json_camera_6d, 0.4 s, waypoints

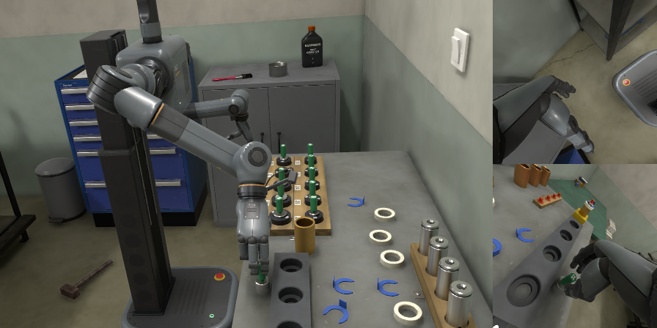R 32 210 996, 7 91 42, -10 42 -90, 33, tips 17 22 123, 26 72 124, 6 71 125, -13 40 66. L -49 -66 1972, -55 69 47, -83 -51 -23, 96, tips 17 13 122, 29 -106 123, 6 -107 125, -18 -107 121. Base. Camera 1543, -8 -90 -42
{"right": {"position": [0.032, 0.210, 0.996], "rotation": [0.993, -0.017, -0.121, -0.102, 0.424, -0.900], "gripper": 0.033, "thumb": [0.017, 0.022, 0.123], "index": [0.026, 0.072, 0.124], "middle": [0.006, 0.071, 0.125], "ring": [-0.013, 0.040, 0.066]}, "left": {"position": [-0.049, -0.066, 1.972], "rotation": [-0.085, 0.515, -0.853, -0.829, -0.512, -0.226], "gripper": 0.096, "thumb": [0.017, 0.013, 0.122], "index": [0.029, -0.106, 0.123], "middle": [0.006, -0.107, 0.125], "ring": [-0.018, -0.107, 0.121]}, "base": [0.000, 0.000, 0.000]}

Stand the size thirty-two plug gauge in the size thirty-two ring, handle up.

{"right": {"position": [0.034, 0.226, 1.004], "rotation": [0.992, -0.019, -0.121, -0.102, 0.423, -0.900], "gripper": 0.021, "thumb": [0.017, 0.027, 0.123], "index": [0.026, 0.065, 0.124], "middle": [0.006, 0.063, 0.125], "ring": [-0.013, 0.040, 0.066]}, "left": {"position": [-0.049, -0.066, 1.972], "rotation": [-0.085, 0.515, -0.853, -0.829, -0.512, -0.227], "gripper": 0.096, "thumb": [0.017, 0.013, 0.122], "index": [0.029, -0.106, 0.123], "middle": [0.006, -0.107, 0.125], "ring": [-0.018, -0.107, 0.121]}, "base": [0.000, 0.000, 0.000]}
